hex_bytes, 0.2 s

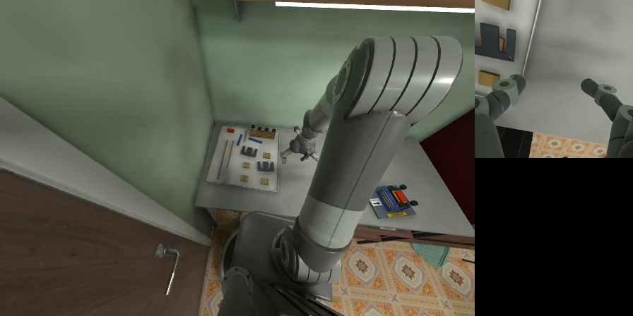R 298 708 435, 0 100 1, 99 -1 11, 75, tips 0 -50 176, 30 123 159, 0 48 178, -30 124 158. Base. Camera 835, 0 85 53, 100 0 0

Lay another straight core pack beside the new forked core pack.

8315288048057F2543808800800800800800800800800800800800800800800800
